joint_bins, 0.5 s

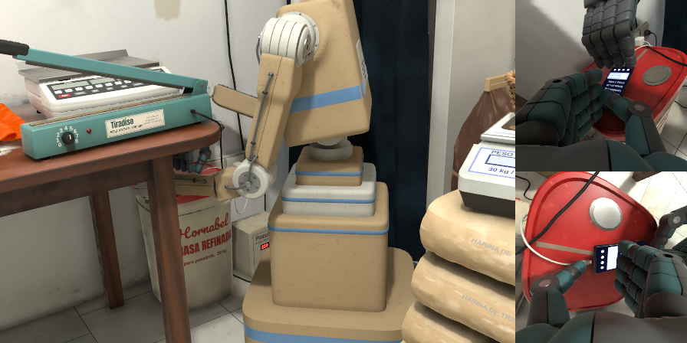R joints 19 22 108 41 -99 -48, 511 -221 494, 16 34 -92, 38 84 38, 58, tips 0 -43 180, 43 40 183, 14 40 183, -14 40 183, -43 40 183. L joints 23 -2 77 70 -70 -20, 557 -77 496, 21 -93 -29, -92 -9 -38, 0, tips 0 10 180, 43 -8 184, 14 -8 184, -14 -8 184, -43 -8 184. Torso joints 221. Camera -139 1586 1120, 21 -92 -33, -98 -20 -5

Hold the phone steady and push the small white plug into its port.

129 126 128 126 127 128 94 128 128 128 128 128 128 128 128 128 128 128 128 128 128 128 128 128 128 128 128 128 0 128 128 128 128 128 128 128 128 128 128 128 128 128 128 128 128
